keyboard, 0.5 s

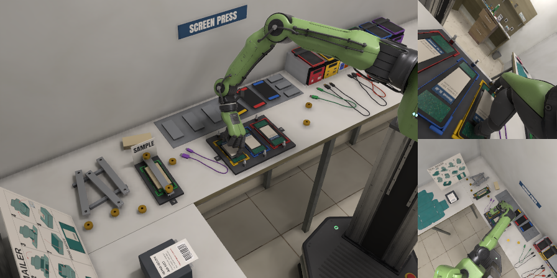R 77 1097 1076, -22 97 -13, 51 0 -86, 49, tips 15 3 125, 15 90 126, 6 44 67, -10 42 59. Base. Camera 1128, 0 70 71, 100 1 0

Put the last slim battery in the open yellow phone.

> z3 thumb -1 -10 0 index 0 9 0
